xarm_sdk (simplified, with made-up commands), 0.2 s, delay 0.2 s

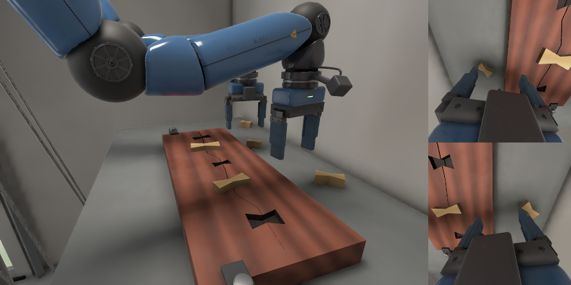R 562 -249 60, 0 0 -100, 100 5 0, 80. L 603 -14 53, 0 0 -100, -95 33 0, 92. Base. Camera 230 -549 228, 42 84 -34, 89 -45 -3
right.set_servo_cartesian([561.5, -249.4, 60.5, -179.8, 0.1, 92.8])
right.set_gripper_position(727)
left.set_servo_cartesian([603.2, -13.6, 53.3, 179.8, -0.1, -109.1])
left.set_gripper_position(831)
base.move(0.0, 0.0, 0.0)

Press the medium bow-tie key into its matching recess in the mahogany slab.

right.set_servo_cartesian([559.8, -249.3, 61.8, -179.9, 0.2, 92.8])
left.set_servo_cartesian([601.8, -13.4, 54.3, 179.9, -0.1, -109.1])
base.move(14.7, 0.0, 0.1)
